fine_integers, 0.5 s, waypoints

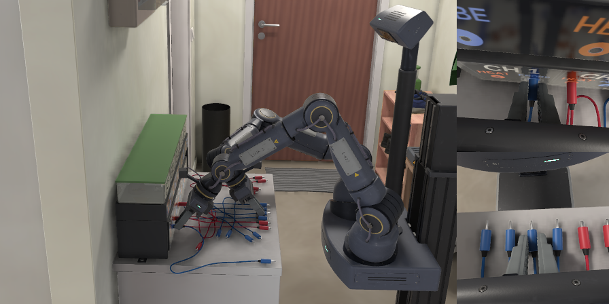R 391 12 16, -58 -3 -81, -4 100 -1, 11. L 636 168 46, 58 -1 -82, -1 -100 0, 12. Base. Camera 471 1699 858, 1 -93 -36, -100 -2 1
39124,1231,1561,443,-25223,217,1119,63618,16813,4561,29880,-147,9517,1154,0,0,0

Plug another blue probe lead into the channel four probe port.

39223,1085,2696,110,-25220,117,24,63560,16828,4574,29899,-128,9496,2457,1,0,0
